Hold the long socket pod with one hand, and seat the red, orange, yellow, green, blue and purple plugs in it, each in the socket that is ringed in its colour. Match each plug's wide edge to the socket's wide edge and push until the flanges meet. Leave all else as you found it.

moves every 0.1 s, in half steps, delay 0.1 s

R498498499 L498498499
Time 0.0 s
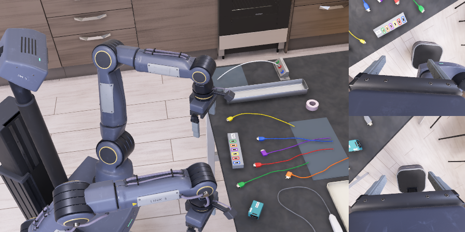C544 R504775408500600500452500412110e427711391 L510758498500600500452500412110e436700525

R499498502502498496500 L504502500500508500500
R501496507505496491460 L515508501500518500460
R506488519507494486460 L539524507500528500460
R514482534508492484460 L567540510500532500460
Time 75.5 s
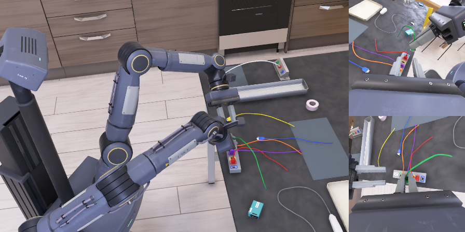C544 R534774493546579540523533408007e448729416 L532772509518560422407483466033e455704524

R468522567478520477500 L503552576506524488500
R474528559478520477500 L504560561506524488500
R482540552478520477500 L504570540505526487500
R492548541478520477500 L504574522504524488500
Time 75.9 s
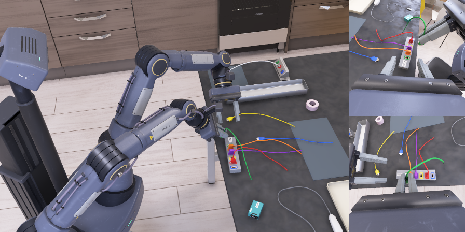C544 R528780507563575519513514402007e440725435 L534784524509562422402493483056e468712529

R500548527481516481500 L503566504503520490500
R504542513485512485500 L499554493504516493500
R504524502493508492500 L498528490503510495500
L498508495
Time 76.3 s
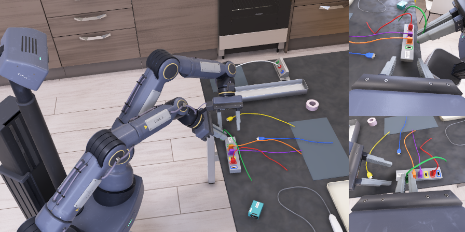C544 R529790512573568502503500400007e435732453 L534798525502563423400499498056e477720533

hold
hold
R501498498 L498510483500498500500
R505500498 L496522469
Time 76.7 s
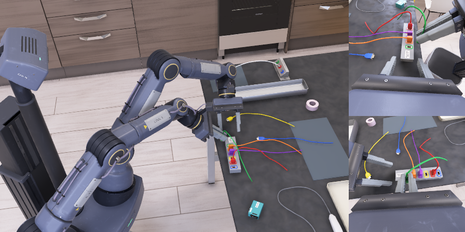C544 R529790512573568502503500400007e435732453 L534798524502563423400500497056e477720533

R505500498 L498524465502498501500
R503500499 L498520474502498501460
R505498498 L498510483501500498460
R510500498498500499500 L498502495501500498460
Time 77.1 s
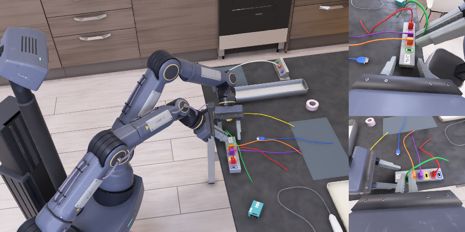C544 R530790512573568502503500400007e436733453 L534803518502564423400499496056e477719532

R508500497 L498498499500500500460
R505502498 L497498501500500500490
R507502499501502498500 L497498501500500500490
R509506500 L497498501500500500490
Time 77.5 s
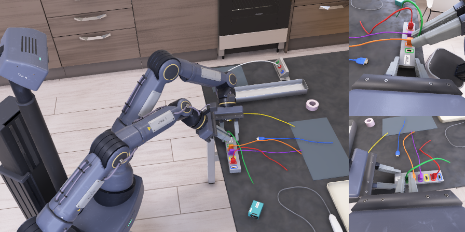C544 R533791511574568501502499400007e437736454 L534803518502564423400500497040e477719532

R509514500
R507520499498500499500
R503518499
R500510500
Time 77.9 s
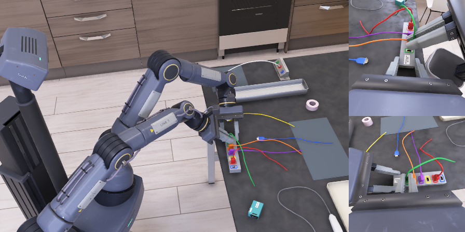C544 R535794511574568500502499400007e438738455 L534803518502564423400500497040e477719532

hold
hold
hold
R498500499501502498500
hold
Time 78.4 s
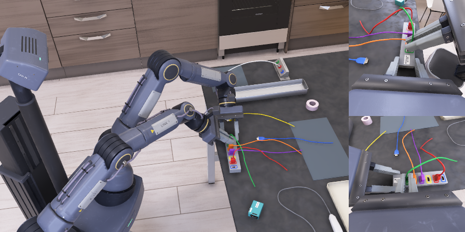C544 R535795511574567501502499400007e439739455 L534803518502564423400500497040e477719532

R498502499
R498504499
R499504497
R501504498
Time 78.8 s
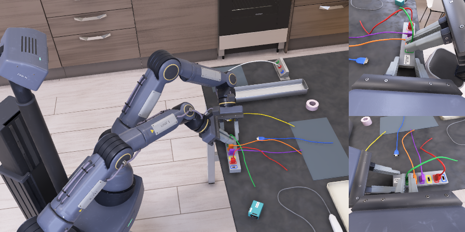C544 R535796512574567500501499400007e439739456 L534803518502564423400500497040e477719532

R501506498
R503506499
hold
hold
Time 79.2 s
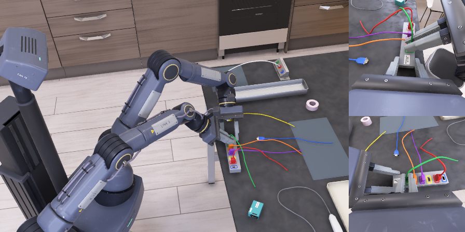C544 R535796512574567500501499400007e439740456 L534803518503564423400500497040e477719532

L496498498
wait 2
R499510497
R498514499
R496516498
R496518498498500504500
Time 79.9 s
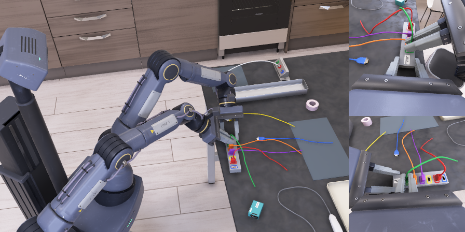C544 R535796512575566500501499400007e439740456 L534803518503564423400500497040e477719532

hold
R496520498
R496520498499502506500
R496522498
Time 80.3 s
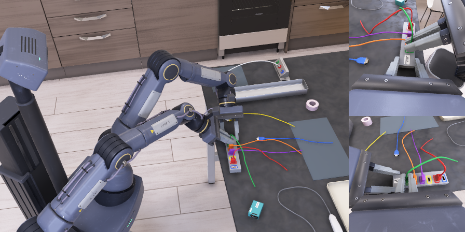C544 R535796512575566500501499400008e439740456 L534803518503564423400500497040e477719532

hold
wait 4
R497516496
R497510496
R497504496
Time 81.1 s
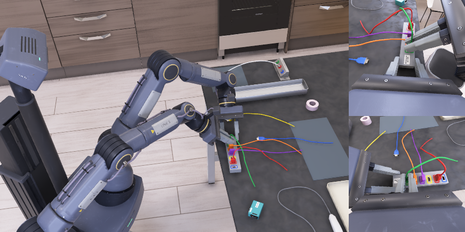C544 R535796512574567500501498400008e439741456 L534803518503564423400500497040e477719532

R497500496
hold
R496498498
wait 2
R496498498503498495500
